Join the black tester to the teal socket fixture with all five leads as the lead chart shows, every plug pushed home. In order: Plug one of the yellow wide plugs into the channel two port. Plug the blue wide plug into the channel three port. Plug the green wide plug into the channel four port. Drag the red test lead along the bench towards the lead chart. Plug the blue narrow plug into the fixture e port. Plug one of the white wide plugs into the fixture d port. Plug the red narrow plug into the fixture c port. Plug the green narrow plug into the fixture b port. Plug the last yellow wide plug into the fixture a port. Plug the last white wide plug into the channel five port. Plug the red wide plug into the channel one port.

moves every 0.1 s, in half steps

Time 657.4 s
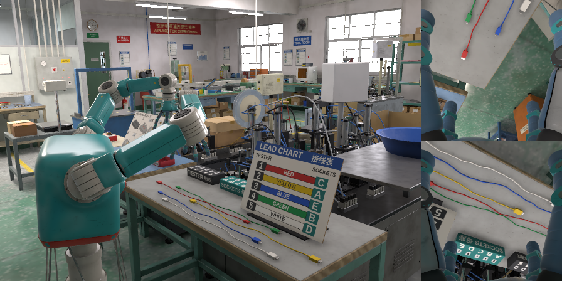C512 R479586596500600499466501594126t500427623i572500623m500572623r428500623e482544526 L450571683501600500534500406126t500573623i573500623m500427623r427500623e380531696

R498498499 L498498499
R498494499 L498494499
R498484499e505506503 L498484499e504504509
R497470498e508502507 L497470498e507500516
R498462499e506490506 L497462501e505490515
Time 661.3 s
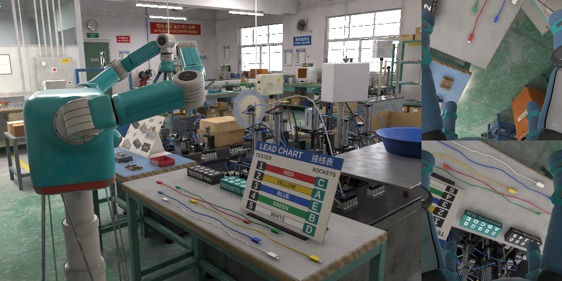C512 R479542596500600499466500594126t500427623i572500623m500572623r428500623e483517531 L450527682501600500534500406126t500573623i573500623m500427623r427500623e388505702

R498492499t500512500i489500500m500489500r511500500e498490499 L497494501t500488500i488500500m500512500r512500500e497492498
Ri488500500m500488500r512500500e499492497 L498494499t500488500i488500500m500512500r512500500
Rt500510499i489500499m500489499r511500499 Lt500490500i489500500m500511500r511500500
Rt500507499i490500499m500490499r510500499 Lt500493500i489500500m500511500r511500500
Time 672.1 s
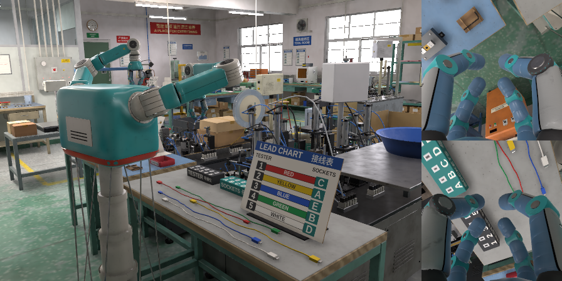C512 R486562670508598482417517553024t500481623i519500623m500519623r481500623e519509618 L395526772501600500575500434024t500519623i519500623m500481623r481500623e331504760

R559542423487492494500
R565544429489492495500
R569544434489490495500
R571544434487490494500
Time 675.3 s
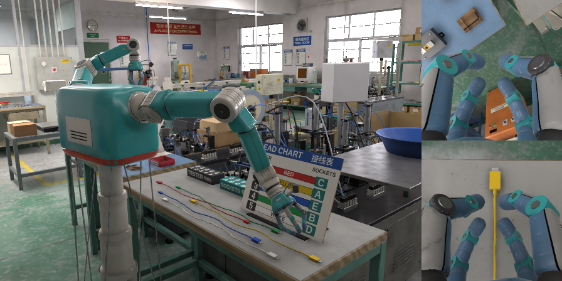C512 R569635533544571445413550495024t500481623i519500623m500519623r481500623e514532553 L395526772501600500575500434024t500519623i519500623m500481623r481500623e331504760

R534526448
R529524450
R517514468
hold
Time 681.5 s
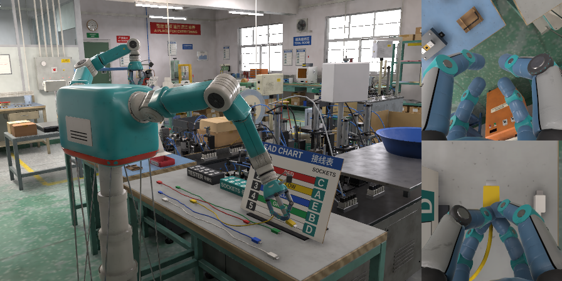C512 R558626545534583456408539502000t500498620i506500623m500509621r490500622e509522548 L395526772501600500575500434024t500519623i519500623m500481623r481500623e331504760

R441482584513500513500t500519484i467500469m500471475r531500474
R440490585513500513500t500519484i466500469m500470475r532500473
R440492585513500513500t500520483i465500467m500469473r532500471
R439492587515500514500t500520483i464500466m500469472r533500471
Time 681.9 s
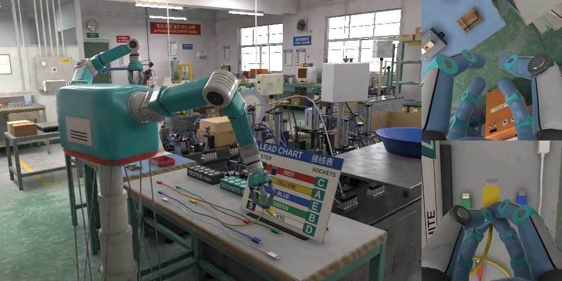C512 R545625565526590464405530506000t500499620i506500623m500509621r490500622e507519547 L395526772501600500575500434024t500519623i519500623m500481623r481500623e331504760

R440492590515498514500
R444492590516498512500r533500470
R448492592516500512500
R453492596513500513500
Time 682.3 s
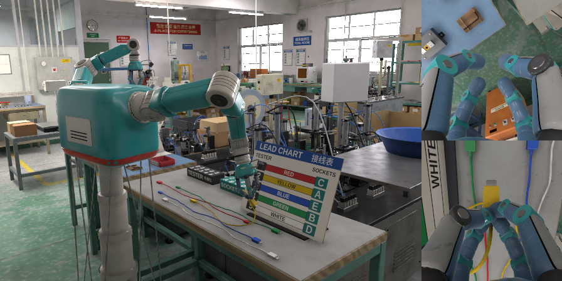C512 R533623586517595475402520508000t500499620i506500623m500509621r490500622e509520549 L395526772501600500575500434024t500519623i519500623m500481623r481500623e331504760

R459492597513500513500e527514536
R464492600515500514500
R468492602516500512500
R464492600514500511500
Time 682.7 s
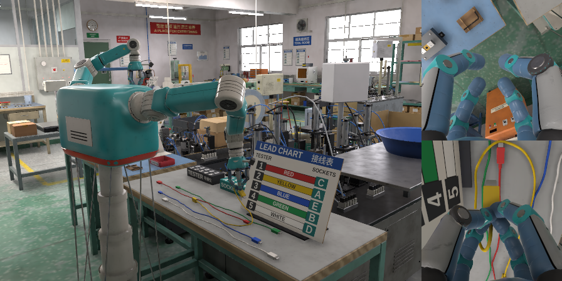C512 R525622608508599486401510509000t500499620i506500623m500509621r490500622e516523558 L395526772501600500575500434024t500519623i519500623m500481623r481500623e331504760

R460492600514500511500
R456492598513498513500
R454492594513498513500
R451492592516500512500
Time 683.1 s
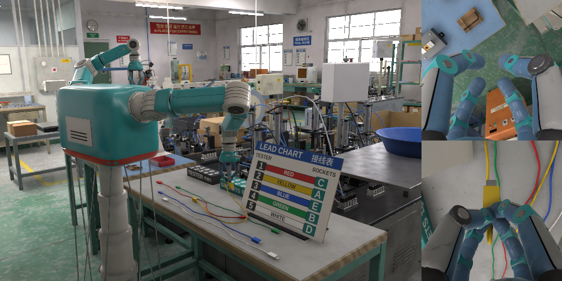C512 R515621630499600496400500509000t500499620i506500623m500509621r490500622e522529569 L395526772501600500575500434024t500519623i519500623m500481623r481500623e331504760

R446492591516500512500
R443492592516500512500e517518560
R446492591518500513500
R450492593518498513500
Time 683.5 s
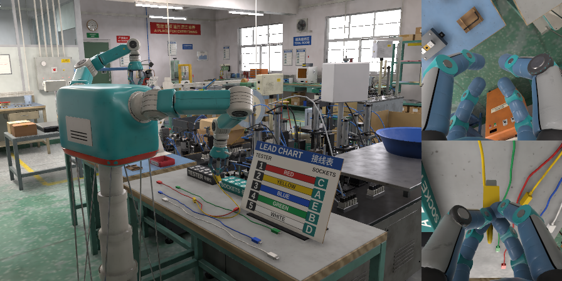C512 R503620651489599508401489508000t500499620i506500623m500509621r490500622e525533582 L395526772501600500575500434024t500519623i519500623m500481623r481500623e331504760

R451492594516498512500
R459492597516500512500
R464492600516500512500
R469492600516500512500
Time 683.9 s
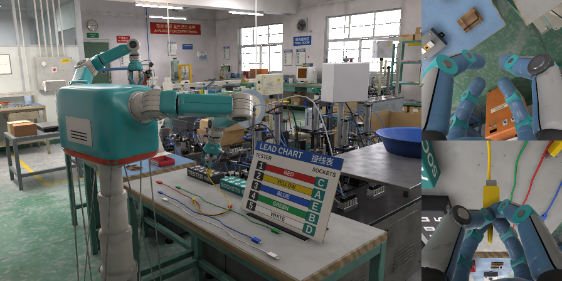C512 R494619673480596519402479506000t500499620i506500623m500509621r490500622e526540597 L395526772501600500575500434024t500519623i519500623m500481623r481500623e331504760

R470492602516500512500e494522567
R473492601516498512500e489522571
R473492601516498512500
R473492601516500512500
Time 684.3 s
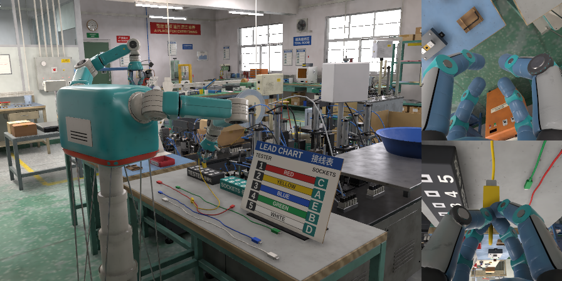C512 R488617696471591530405469502000t500499620i506500623m500509621r490500622e524545612 L395526772501600500575500434024t500519623i519500623m500481623r481500623e331504760

R473494601514500511500
R475492602515500509500
R475492602515500509500
R481498596513500510500
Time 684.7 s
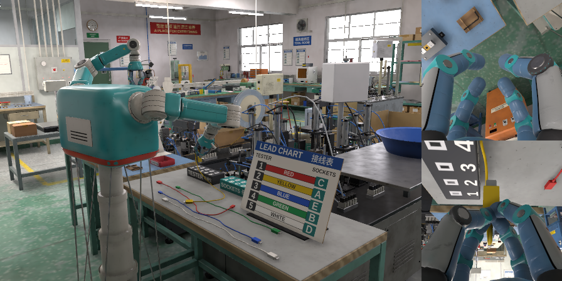C512 R483617719464585539408461498000t500499620i506500623m500509621r490500622e517553628 L395526772501600500575500434024t500519623i519500623m500481623r481500623e331504760

R491506591511500509500
R503512586
R515518579504502500500
R518522565503502499500
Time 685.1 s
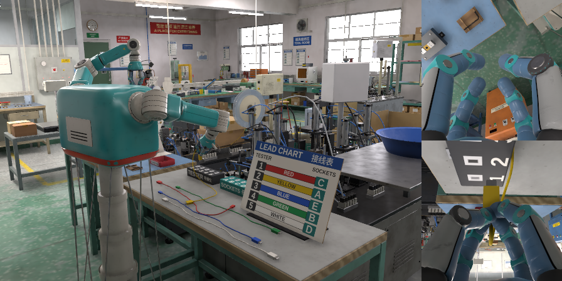C512 R484620738461582542409458497000t500499620i506500623m500509621r490500622e506559643 L395526772501600500575500434024t500519623i519500623m500481623r481500623e331504760

R516530547
R510524530
R505510510
R502500501
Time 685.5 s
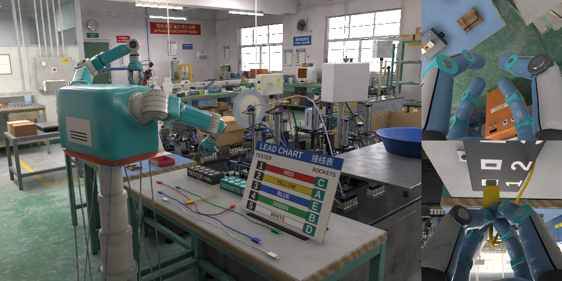C512 R486625744461582543409459497000t500499620i506500623m500509621r490500622e496562652 L395526772501600500575500434024t500519623i519500623m500481623r481500623e331504760

hold
R501498498500500500500
hold
R498496499
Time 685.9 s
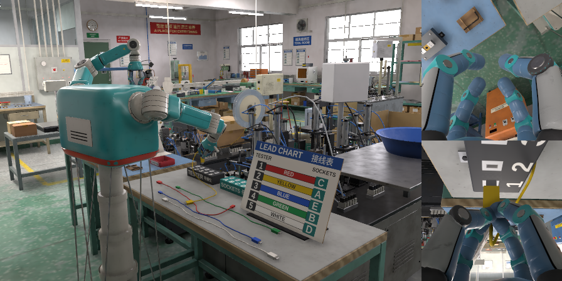C512 R486625744461582543409459497000t500499620i506500623m500509621r490500622e496562652 L395526772501600500575500434024t500519623i519500623m500481623r481500623e332504760

hold
hold
R499496497
hold
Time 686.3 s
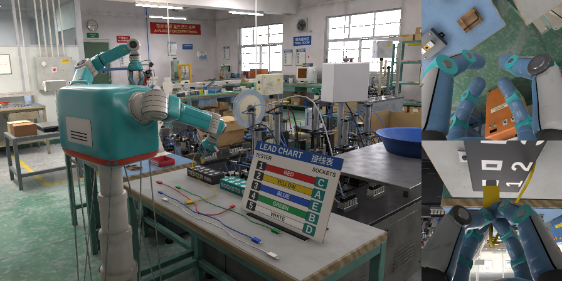C512 R486625744461582543409459497000t500499620i506500623m500509621r490500622e496562652 L395526772501600500575500434024t500519623i519500623m500481623r481500623e332504760

hold
hold
R499504497503502502500
R498514496505502503500
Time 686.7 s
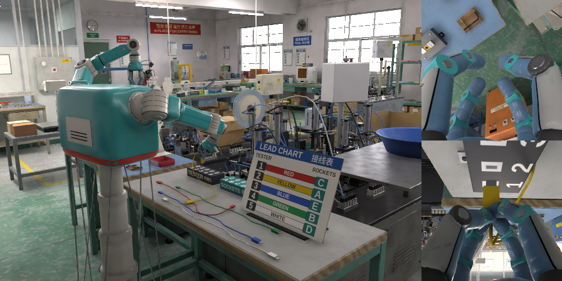C512 R486626744461581544409458497000t500499620i506500623m500509621r490500622e496563651 L395526772501600500575500434024t500519623i519500623m500481623r481500623e332504760

R498516496505502503500
R497516498507502504500
R498514499
R498512499503502502500
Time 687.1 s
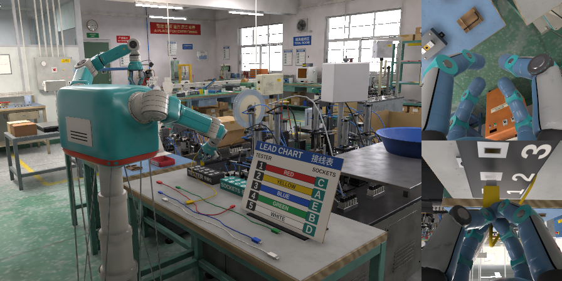C512 R486630744459578548410456496000t500499620i506500623m500509621r490500622e496566650 L396526772501600500575500434024t500519623i519500623m500481623r481500623e332504760

R498508499
R498504499
R498502499
R499504497
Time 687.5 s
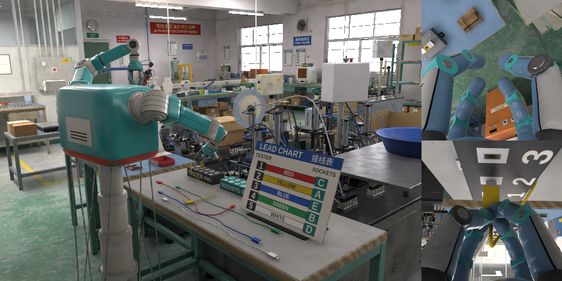C512 R486631744459577548411455496000t500499620i506500623m500509621r490500622e495567650 L395526772501600500575500434024t500519623i519500623m500481623r481500623e332504760

hold
hold
R499506497
R499512497502500501500
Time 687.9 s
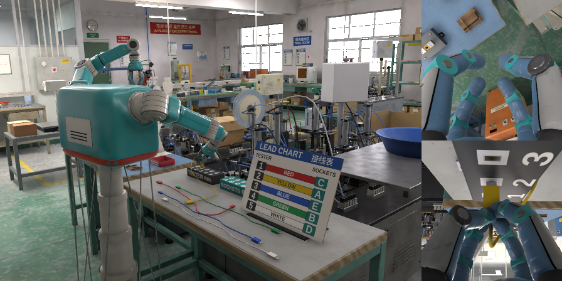C512 R486631744459577549411455496000t500499620i506500623m500509621r490500622e495568650 L395526772501600500575500434024t500519623i519500623m500481623r481500623e332504760

R499516497
R499520497
R498522496
R499524494
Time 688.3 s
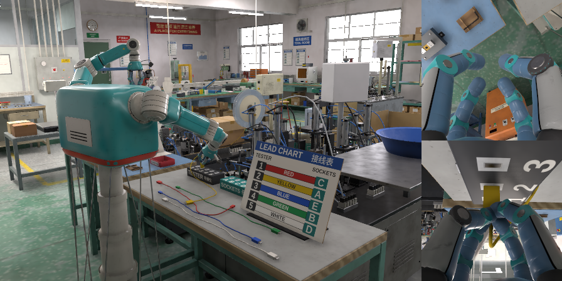C512 R486633744459576550411455496000t500499620i506500623m500509621r490500622e493569650 L395526772501600500575500434024t500519623i519500623m500481623r481500623e332504760

R499514497
R499512497
R498504496e503496502
R498496496e510490499
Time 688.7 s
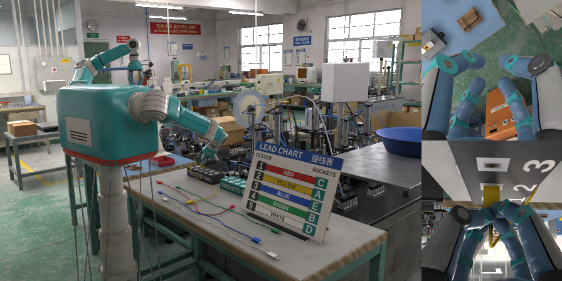C512 R486633744459576549411455496000t500499620i506500623m500509621r490500622e493569650 L395526772501600500575500434024t500519623i519500623m500481623r481500623e331504760

hold
R498496496
hold
hold
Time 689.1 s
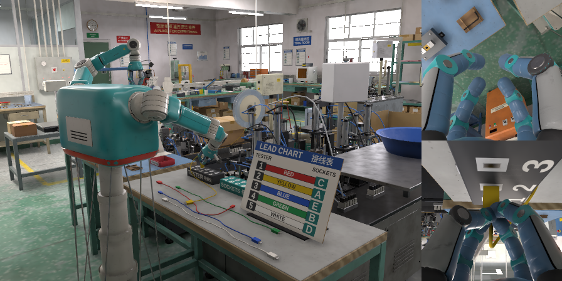C512 R486633743459577549411455496000t500499620i506500623m500509621r490500622e494568650 L396526772501600500575500434024t500519623i519500623m500481623r481500623e331504760

Ri465500466r533500471
Rt500512490i474500478m500476482r525500481
Rt500496499i494500493m500494495r507500494
Rt500484503i511500500m500508502r493500501
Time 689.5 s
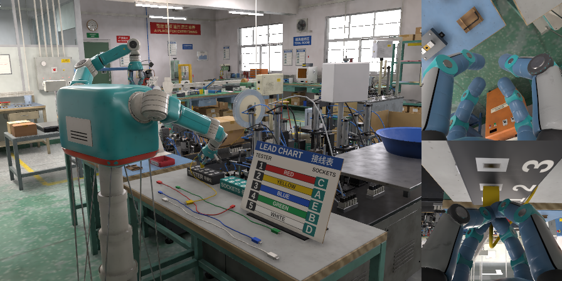C512 R486633743459577549411455496000t500496620i507500622m500509621r490500621e494568650 L396526772501600500575500434024t500519623i519500623m500481623r481500623e331504760

Rt500484503i512500500m500511502r490500501
Rt500487503m500512503r489500502
Ri507500501m500507501r491500502
Ri503500501m500502501r497500501
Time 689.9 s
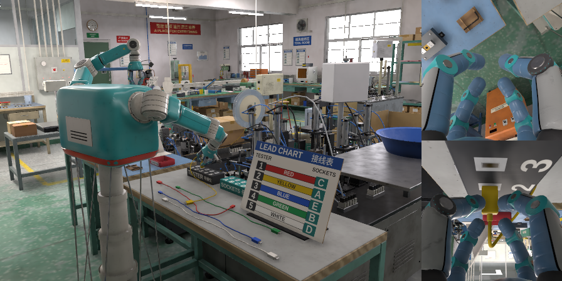C512 R486633743459577549411455496025t500482623i518500622m500520623r479500623e494568650 L395526772501600500575500434024t500519623i519500623m500481623r481500623e331504760

Rr501500500
R501496498m500499500
hold
hold
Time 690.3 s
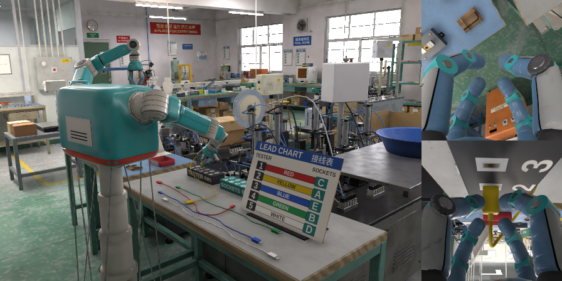C512 R486633743459577549411455496024t500481623i519500623m500519623r481500623e494568650 L395526772501600500575500434024t500519623i519500623m500481623r481500623e331504760

R498494499
R504476493
R507456485499498497500
R495436474494500494500
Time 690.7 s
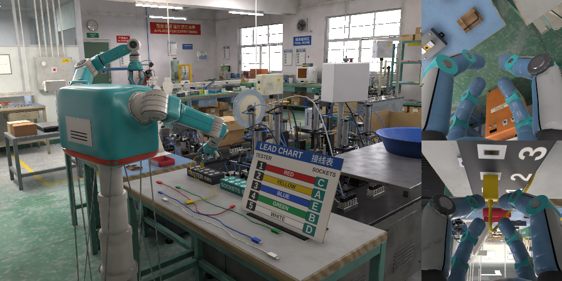C512 R487627741460578548410456496024t500481623i519500623m500519623r481500623e499565647 L396526772501600500575500434024t500519623i519500623m500481623r481500623e331504760

R476422462487500490500
R466418449482500487500
R462422436479500485500
R479446419477500484500e539424470
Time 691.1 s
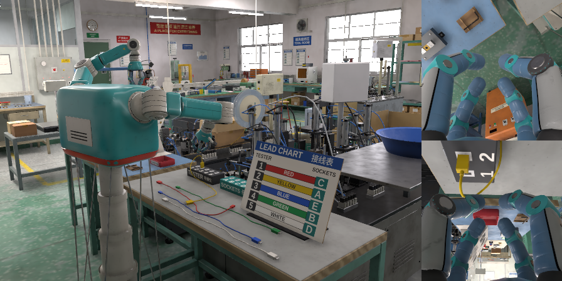C512 R480611729469587537406466502024t500481623i519500623m500519623r481500623e511550640 L395526772501600500575500434024t500519623i519500623m500481623r481500623e331504760

R501472402475500483500
R519492397475500483500
R526506396477500484500
R529510396479500485500
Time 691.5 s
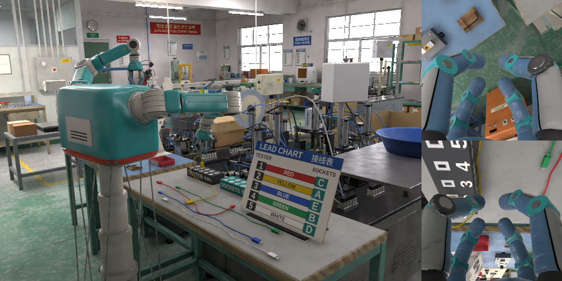C512 R485610706481596522402479507024t500481623i519500623m500519623r481500623e518540630 L396526772501600500575500434024t500519623i519500623m500481623r481500623e331504760

R531510397479500485500e523470451
R531510397479500485500
R530510398479500485500
R531512399480500483500
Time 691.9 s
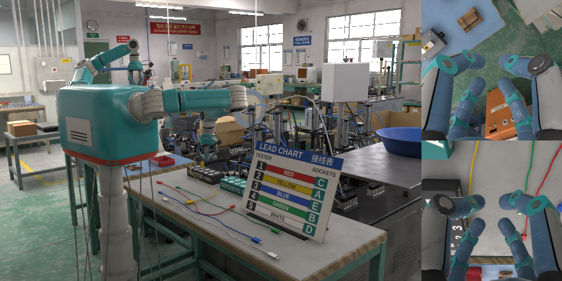C512 R492613683493600507401493509024t500481623i519500623m500519623r481500623e523534619 L395526772501600500575500434024t500519623i519500623m500481623r481500623e332504760

R530512398480500483500
R530510398479500485500
R531510399477500484500
R534512399478500482500e505484461
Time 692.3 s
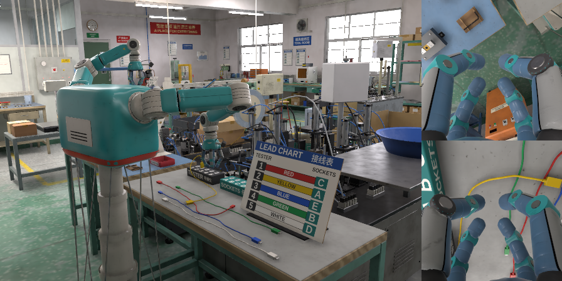C512 R500616660506599491401507509024t500481623i519500623m500519623r481500623e525531608 L396526772501600500575500434024t500519623i519500623m500481623r481500623e332504760

R537512401480502483500
R544512402478502482500
R548514403478500482500
R552512408478500482500 L498496499
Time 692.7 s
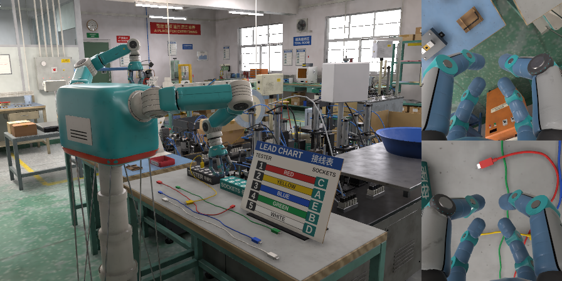C512 R510619638519595476403521508024t500481623i519500623m500519623r481500623e526529598 L395526772501600500575500434024t500519623i519500623m500481623r481500623e331504760

R554512409478500482500
R552512408478500482500
R549512406478502482500
R545512403480502483500
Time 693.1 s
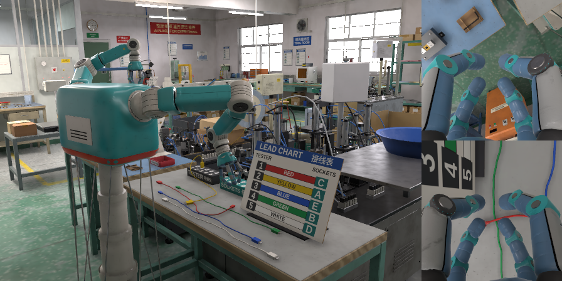C512 R522622618531587460406535504024t500481623i519500623m500519623r481500623e526529588 L395526772501600500575500434024t500519623i519500623m500481623r481500623e331504760

R540512400480500483500
R534510399480500483500
R528512397482500484500e493498463
R521514400485500486500e491500464
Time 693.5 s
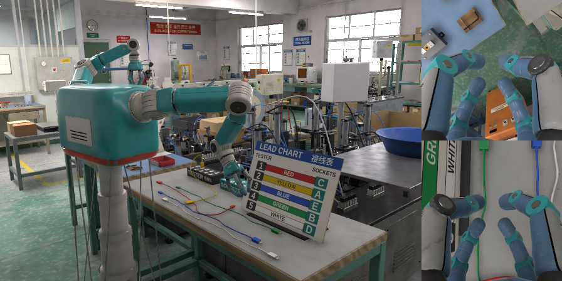C512 R529625595541576449411546498024t500481623i519500623m500519623r481500623e524530578 L395526772501600500575500434024t500519623i519500623m500481623r481500623e331504760

R517516407487500490500e489510460
R511522413491500492500e490512463
R506528422e490508466
R504528429498500499500e489510468
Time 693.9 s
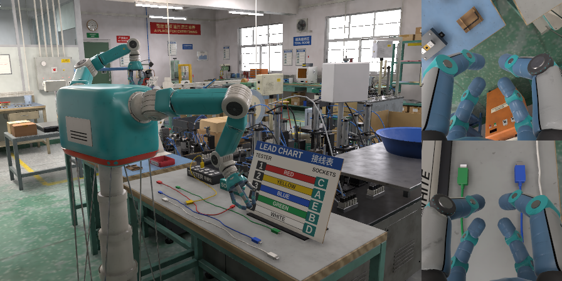C512 R532630577544571445413550495024t500481623i519500623m500519623r481500623e522531570 L395526772501600500575500434024t500519623i519500623m500481623r481500623e331504760

R503528434e487514464
R502530436e488514467
R500530434
R500530434
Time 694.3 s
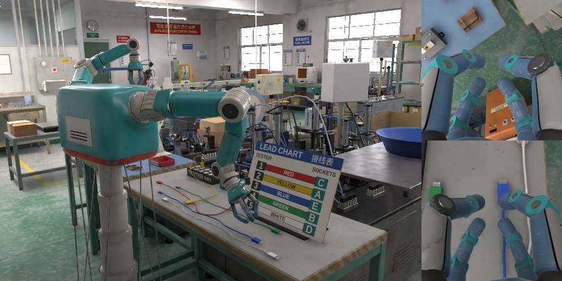C512 R532638562544571445413550495024t500481623i519500623m500519623r481500623e519534563 L395526772501600500575500434024t500519623i519500623m500481623r481500623e331504760

R502526440
R501514463
hold
hold
hold
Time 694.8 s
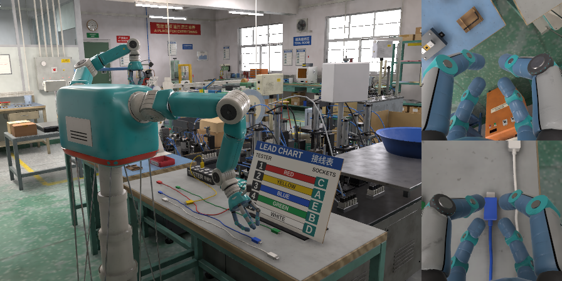C512 R532640556544571445413550495024t500481623i519500623m500519623r481500623e518535560 L395526772501600500575500434024t500519623i519500623m500481623r481500623e331504760

hold
hold
R499500502
hold
hold
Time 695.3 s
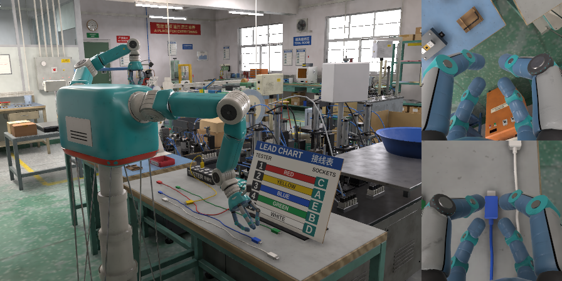C512 R532641556544571445413550495024t500481623i519500623m500519623r481500623e518535561 L395526772501600500575500434024t500519623i519500623m500481623r481500623e331504760

hold
R500516500
R500532500498502499500
R502532501
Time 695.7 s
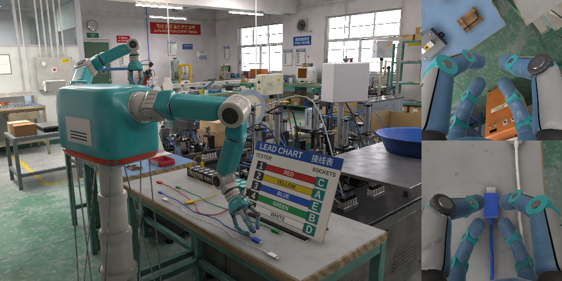C512 R532645556544570444414550496024t500481623i519500623m500519623r481500623e519539563 L395526772501600500575500434024t500519623i519500623m500481623r481500623e331504760

R500526500
R498520499
R500514500
R500510500
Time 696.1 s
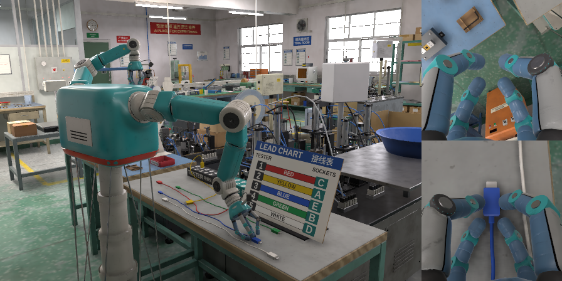C512 R533650556544570444414550496023t500481623i519500623m500518622r482500622e520543566 L395526772501600500575500434024t500519623i519500623m500481623r481500623e331504760

R500508500
R498508499m500502501r498500501
Rm500504502
Rr495500502
Rm500507503r494500503
Rt500504500i496500500m500501503r499500503
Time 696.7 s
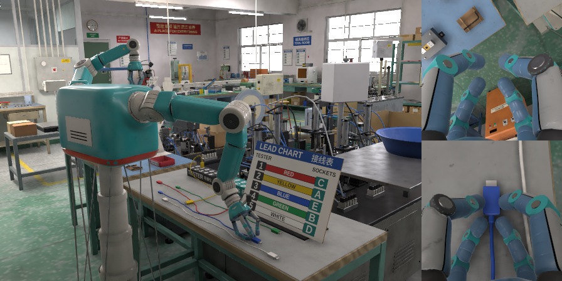C512 R532650556544570444414550496020t500481623i519500623m500515621r485500621e520544566 L395526772501600500575499434024t500519623i519500623m500481623r481500623e331504760

R501506498i495500500m500499502r500500502
R501508498t500504500i495500500r501500502
R501510498t500504500i495500500m500498501r502500501
R501510498t500504501i495500500m500503502r496500502
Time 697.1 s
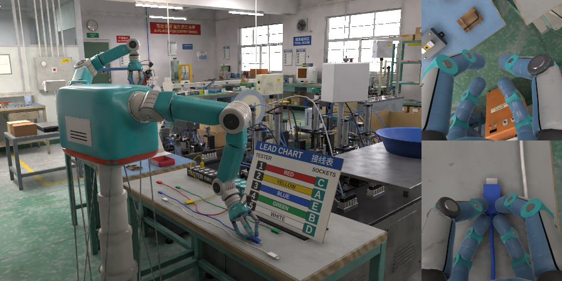C512 R532651557544570444414550496010t500487623i514500623m500510622r489500622e520544566 L395526772501600500575499434024t500519623i519500623m500481623r481500623e331504760

R499512497t500504500i495500500
Rt500505500i494500500
Rt500506500i494500500
R501512498t500505500i499500499
